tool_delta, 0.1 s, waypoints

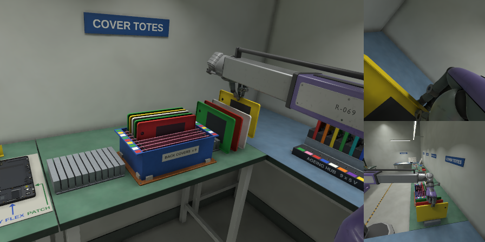R 302 326 1139, 29 96 4, 80 -26 53, 0, tips 15 41 121, 24 53 121, 7 53 123, -8 29 70, -16 30 61. Base. Camera 539, 3 38 92, 100 -9 0

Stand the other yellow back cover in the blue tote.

R485525424503501499500t502516493i498494498m499492496r500499496l500500498 B500500500
